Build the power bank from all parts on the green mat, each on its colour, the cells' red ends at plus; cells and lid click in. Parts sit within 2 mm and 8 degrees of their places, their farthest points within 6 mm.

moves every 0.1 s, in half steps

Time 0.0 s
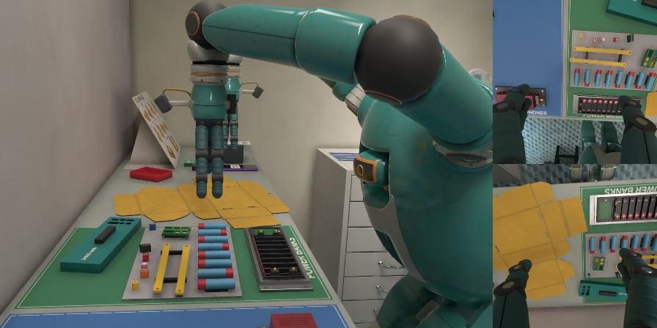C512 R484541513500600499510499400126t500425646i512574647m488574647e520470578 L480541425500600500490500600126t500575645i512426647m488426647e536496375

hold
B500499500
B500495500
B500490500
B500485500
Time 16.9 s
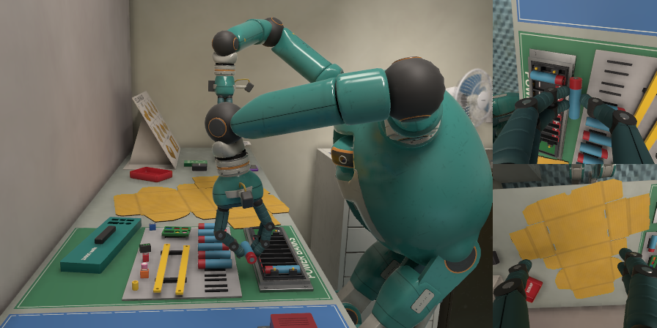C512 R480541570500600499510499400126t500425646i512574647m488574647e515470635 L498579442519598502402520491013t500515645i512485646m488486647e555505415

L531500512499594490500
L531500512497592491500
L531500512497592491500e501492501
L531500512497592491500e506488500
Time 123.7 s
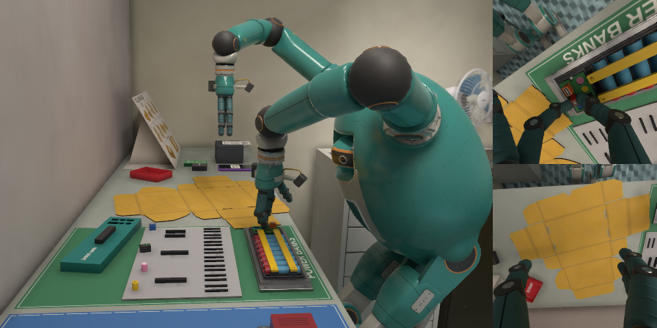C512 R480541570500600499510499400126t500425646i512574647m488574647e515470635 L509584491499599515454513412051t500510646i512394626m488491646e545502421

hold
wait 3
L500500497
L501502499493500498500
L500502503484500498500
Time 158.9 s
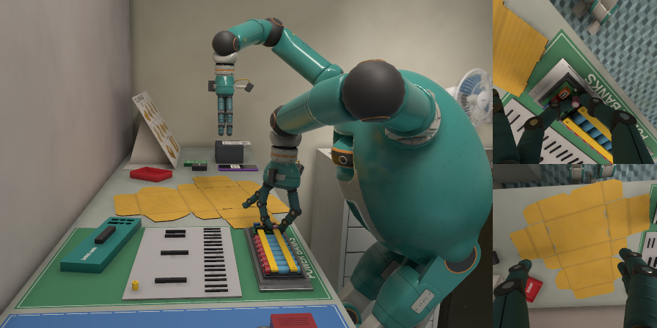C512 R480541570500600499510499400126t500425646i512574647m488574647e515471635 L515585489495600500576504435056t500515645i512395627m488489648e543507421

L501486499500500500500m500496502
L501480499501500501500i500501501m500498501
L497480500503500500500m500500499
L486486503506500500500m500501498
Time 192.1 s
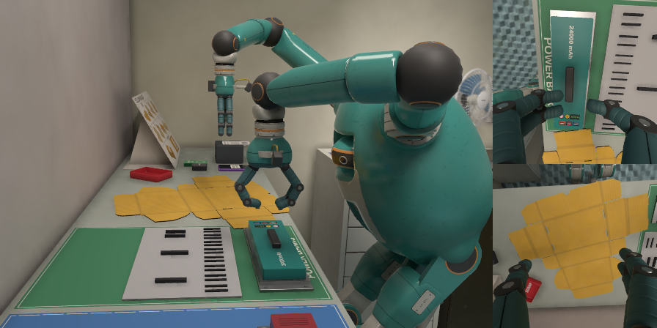C512 R480541569500600499510499400126t500425646i512574647m488574647e515470634 L508568465502600500400502490030t500524629i512477631m488477631e560500413

hold
hold
hold
hold
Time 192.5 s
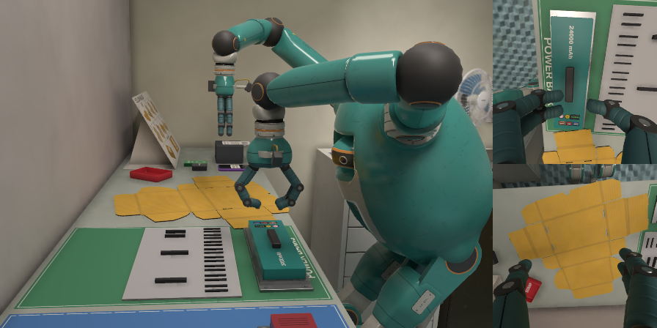C512 R480541569500600499510499400126t500425646i512574647m488574647e515470634 L508568464502600500400502490030t500524629i512477631m488477631e560500413

hold
hold
hold
hold
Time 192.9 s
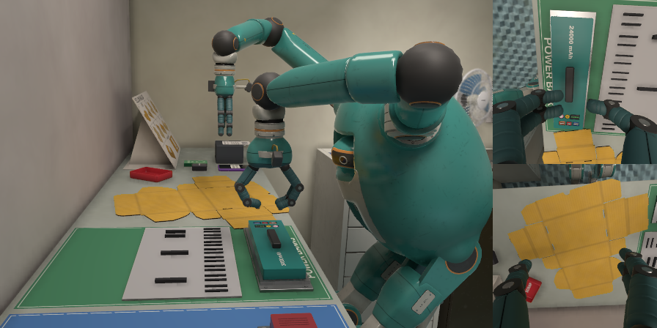C512 R480541569500600499510499400126t500425646i512574647m488574647e515470634 L508568464502600500400502490030t500524629i512477631m488477631e560500413

done
